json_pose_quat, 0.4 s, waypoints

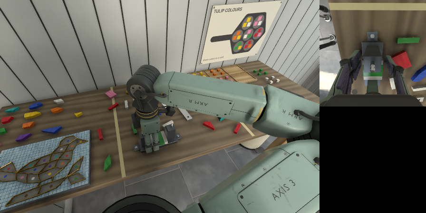R 517 -76 34, 0 0 -100, 100 0 0, 59. Base. Camera 233 -24 487, 67 -21 -71, -30 -95 0
{"arm": {"position": [0.517, -0.076, 0.034], "rotation": [0.002, 0.707, 0.708, 0.001], "gripper": 0.059}, "base": [0.000, 0.000, 0.000]}

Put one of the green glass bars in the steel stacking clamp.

{"arm": {"position": [0.517, -0.076, 0.070]}}
